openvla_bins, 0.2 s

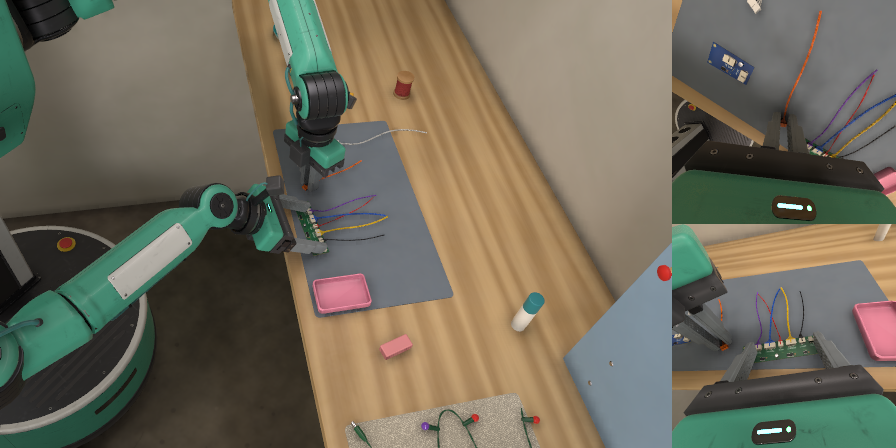R -46 4 1071, 74 15 66, 33 77 -54, 85. L -50 -81 1137, -12 61 78, 67 63 -38, 11. Camera 870, 10 -60 -79

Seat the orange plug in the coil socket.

128 128 128 128 128 128 197 129 125 124 128 128 128 19
